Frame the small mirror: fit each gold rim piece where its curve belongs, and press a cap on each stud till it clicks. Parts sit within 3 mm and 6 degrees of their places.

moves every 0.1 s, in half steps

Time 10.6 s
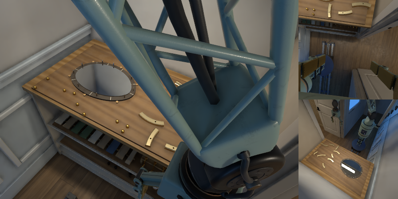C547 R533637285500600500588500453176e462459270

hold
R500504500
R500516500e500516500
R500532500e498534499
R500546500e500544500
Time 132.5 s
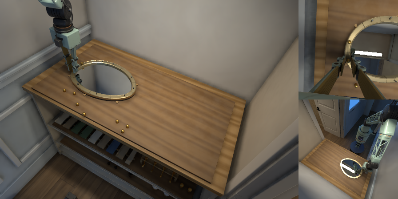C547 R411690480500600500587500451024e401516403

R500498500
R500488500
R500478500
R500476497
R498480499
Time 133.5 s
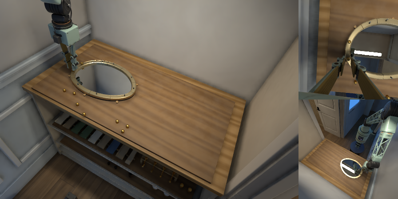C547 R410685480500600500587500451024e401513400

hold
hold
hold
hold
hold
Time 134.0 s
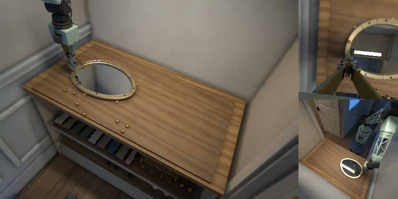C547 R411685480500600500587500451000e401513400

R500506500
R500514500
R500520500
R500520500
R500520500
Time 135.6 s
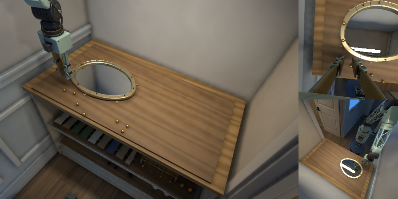C547 R408681457501600502587500451032e399500388

R494522422
R496530445
R497530472
R499524492
R500512497
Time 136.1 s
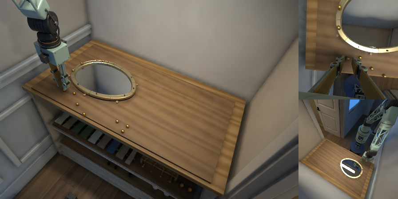C547 R407688444501600501587500451032e400500387

R500504500
hold
hold
hold
hold
R500508500
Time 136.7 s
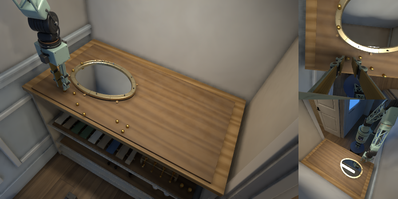C547 R407689444501600500587500451032e400500388

R500518500
R500528500
R500532500
R500526500
R500516500
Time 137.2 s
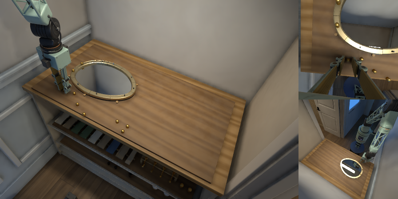C547 R407695444500600500587499451032e400505392

hold
R500502500
hold
R500500500500500500477
hold
hold
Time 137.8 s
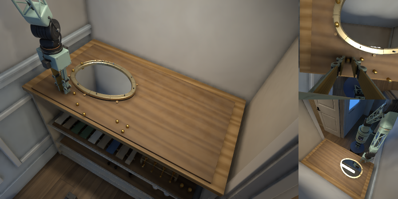C547 R407696444501600500587500451022e400505393

hold
hold
hold
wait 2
R500488500
R502472501
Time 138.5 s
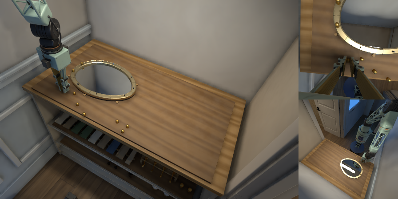C547 R407694444501600500587500451015e400505392

R507446504
R518430510
R545444524
R569472539
R568502537
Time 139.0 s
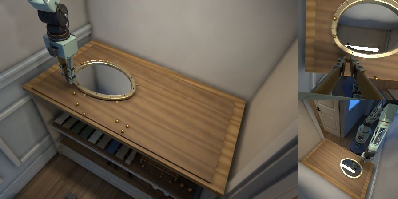C547 R418682450500600499587500451015e405499385

R551518529
R529522518
R512520507
R502512501
R500504500
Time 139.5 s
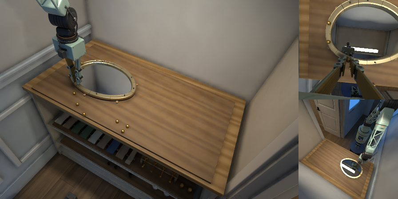C547 R423686453500600500587500451015e410503389

hold
hold
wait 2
R500502500
R500506503
R500510503
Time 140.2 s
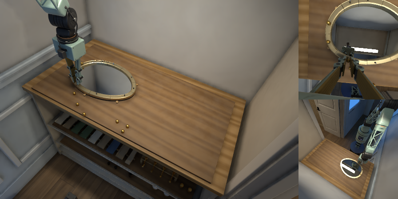C547 R424687454500600500587499451015e410504390

R502512501
R500512500
R500510500
R500508500
hold
